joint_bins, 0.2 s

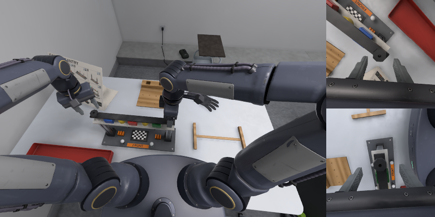R joints -41 17 1 114 -17 64 149, 307 -30 307, 0 0 -100, -99 13 0, 80. L joints -41 -1 -51 113 -23 66 -151, 341 324 306, 0 0 -100, -49 87 0, 55. Torso joints 539. Base. Head 0 58. Camera 41 1 788, 53 0 -85, 0 -100 0

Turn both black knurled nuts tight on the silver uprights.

132 110 129 128 130 144 108 186 105 112 108 116 117 149 139 186 128 128 128 128 128 128
